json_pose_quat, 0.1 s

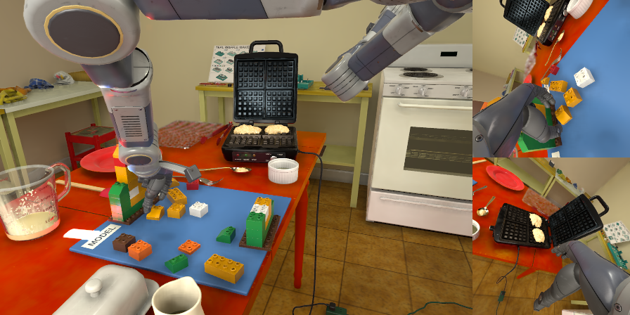R 398 -502 239, 0 0 -100, 100 -1 0, 96, tips 15 -12 123, 21 106 124, 4 106 125, -13 107 122, -28 104 102. L 581 165 50, 35 7 -93, -43 90 -9, 43, tips 15 -18 124, 23 -76 125, 6 -76 125, -10 -40 66, -21 -39 60. Base. Camera -2 584 414, 58 -73 -35, -79 -62 -2
{"right": {"position": [0.398, -0.502, 0.239], "rotation": [0.002, 0.710, 0.704, 0.001], "gripper": 0.096, "thumb": [0.015, -0.012, 0.123], "index": [0.021, 0.106, 0.124], "middle": [0.004, 0.106, 0.125], "ring": [-0.013, 0.107, 0.122], "little": [-0.028, 0.104, 0.102]}, "left": {"position": [0.581, 0.165, 0.050], "rotation": [0.183, -0.225, 0.957, -0.005], "gripper": 0.043, "thumb": [0.015, -0.018, 0.124], "index": [0.023, -0.076, 0.125], "middle": [0.006, -0.076, 0.125], "ring": [-0.010, -0.040, 0.066], "little": [-0.021, -0.039, 0.060]}, "base": [0.000, 0.000, 0.000]}

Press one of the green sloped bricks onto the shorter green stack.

{"right": {"rotation": [0.001, 0.710, 0.704, 0.002]}, "left": {"position": [0.581, 0.165, 0.051], "thumb": [0.015, -0.017, 0.124], "middle": [0.007, -0.076, 0.125]}}
